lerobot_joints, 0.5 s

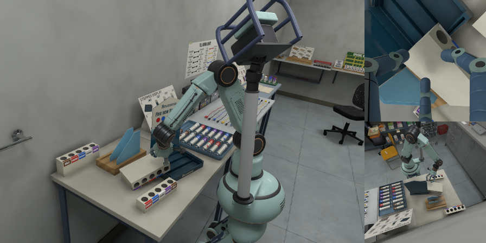R joints -51 20 118 -45 62 -2, 328 202 142, 29 -50 -81, 18 87 -47, 54, tips 0 -35 147, 30 17 147, -30 18 147. Torso joints 278. Base. Camera -245 1163 853, 41 -81 -41, -86 -49 11
{"j1.pos": -50.8, "j2.pos": 19.6, "j3.pos": 118.1, "j4.pos": -45.4, "j5.pos": 61.5, "j6.pos": -2.0, "grip.pos": 38, "thumb_x.pos": 0.0, "thumb_y.pos": -35.0, "thumb_z.pos": 146.6, "index_x.pos": 30.2, "index_y.pos": 17.3, "index_z.pos": 147.0, "middle_x.pos": -30.3, "middle_y.pos": 17.7, "middle_z.pos": 146.9, "t1.pos": 278.0, "forward.pos": 0.0, "left.pos": 0.0, "turn_left.pos": 0.0}

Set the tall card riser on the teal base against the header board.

{"j1.pos": -61.5, "j2.pos": 31.1, "j3.pos": 118.5, "j4.pos": -68.6, "j5.pos": 62.5, "j6.pos": 11.3, "grip.pos": 38, "thumb_x.pos": 0.0, "thumb_y.pos": -35.1, "thumb_z.pos": 146.6, "index_x.pos": 30.2, "index_y.pos": 17.2, "index_z.pos": 146.9, "middle_x.pos": -29.9, "middle_y.pos": 17.4, "middle_z.pos": 147.0, "t1.pos": 278.1, "forward.pos": 0.0, "left.pos": 0.0, "turn_left.pos": 0.0}
